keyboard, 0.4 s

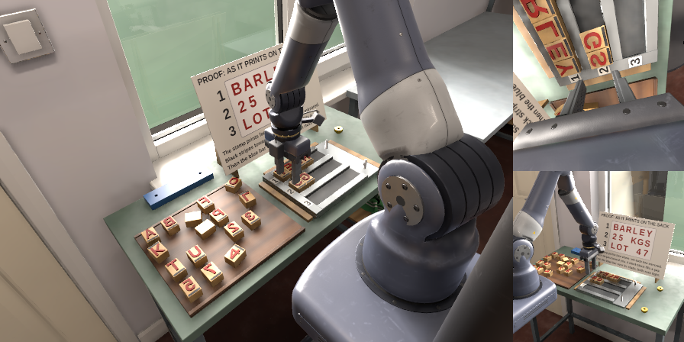R 37 545 657, 0 100 1, 65 0 -76, 46. Base. Camera 621, -5 63 78, 100 8 0

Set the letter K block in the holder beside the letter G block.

> a93 r4 s57 q2
